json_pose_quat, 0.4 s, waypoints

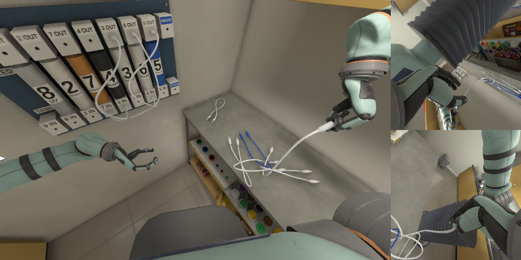R 256 -380 1242, 5 19 -98, -99 14 -2, 0, tips 14 37 102, 14 43 104, 5 38 52. L 338 108 1070, 34 -93 -15, 93 30 20, 25, tips 13 -20 105, 17 -58 106, 3 -58 105. Base. Head -8 48. Camera 84 -12 1490, 64 -9 -76, -14 -99 0
{"right": {"position": [0.256, -0.380, 1.242], "rotation": [0.080, -0.654, 0.750, 0.055], "gripper": 0.000, "thumb": [0.014, 0.037, 0.102], "index": [0.014, 0.043, 0.104], "middle": [0.005, 0.038, 0.052]}, "left": {"position": [0.338, 0.108, 1.070], "rotation": [0.569, 0.496, 0.573, -0.319], "gripper": 0.025, "thumb": [0.013, -0.020, 0.105], "index": [0.017, -0.058, 0.106], "middle": [0.003, -0.058, 0.105]}, "base": [0.000, 0.000, 0.000], "head": [-0.140, 0.838]}

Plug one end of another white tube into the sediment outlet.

{"right": {"position": [0.258, -0.358, 1.293], "rotation": [0.082, -0.610, 0.786, 0.060], "thumb": [0.016, 0.056, 0.092], "index": [0.018, 0.022, 0.092], "middle": [0.005, 0.038, 0.053]}, "left": {"position": [0.338, 0.109, 1.070], "rotation": [0.570, 0.495, 0.573, -0.319]}, "head": [-0.139, 0.837]}
